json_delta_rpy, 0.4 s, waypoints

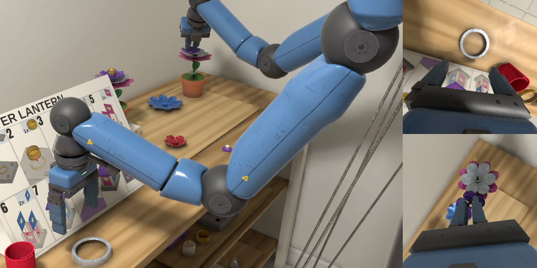R 695 -500 217, 32 -44 -84, -81 -58 0, 16. L 551 323 89, 0 0 -100, 0 100 0, 94. Base. Camera -2 991 720, 35 -82 -45, -90 -42 7

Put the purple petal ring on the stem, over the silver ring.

{"right": {"position": {"x": 4.0, "y": -21.9, "z": 8.6}, "rotation": {"roll": -0.2, "pitch": -0.3, "yaw": -3.0}, "grip": 0.11}, "left": {"position": {"x": -0.1, "y": 0.0, "z": 0.0}}, "base": {"forward": 0.0, "left": 0.1, "turn_left": 0.0}}
